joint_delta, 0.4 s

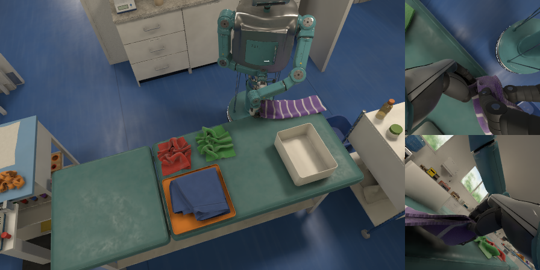R joints 12 5 -79 93 -81 -75 91, 365 57 799, 75 4 -66, 66 3 75, 0, tips 12 41 123, 21 54 125, 3 55 125. L joints 63 4 -85 66 57 -90 3, 407 63 736, -36 67 -65, -31 57 76, 2, tips 17 -42 121, 21 -58 124, 4 -60 123. Torso joints 290. Base. Camera 1589 16 2253, -52 -17 -84, -21 97 -7

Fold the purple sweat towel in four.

Rt507528486i499478489m502490495 L498508500512499498504499t502478490i499519492m501508497 B500500500
